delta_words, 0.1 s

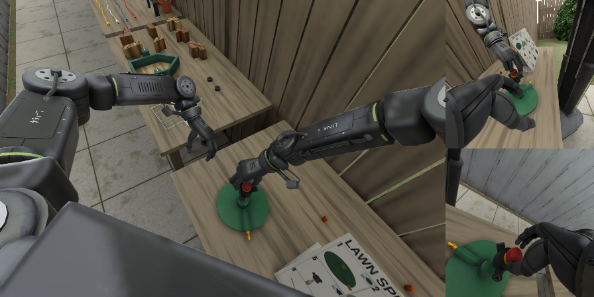R 71 581 252, -2 100 1, -99 -2 -11, 36, tips 13 15 104, 20 63 105, 6 64 105, -9 34 54, -18 33 49. L -75 545 342, -21 86 -47, -92 0 40, 53, tips 13 -6 105, 20 -72 105, 5 -72 105, -8 -34 55, -18 -33 50. Base. Camera 770, 0 83 55, 100 0 0

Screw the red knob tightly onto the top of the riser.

R right 5 down 1 near 1 ccw 33 tipright 1 close 1t500501500i500499500m500500500r500500500l500500500 L right 1 open 1t501500500i500499500r500500500l501500500 B500500500
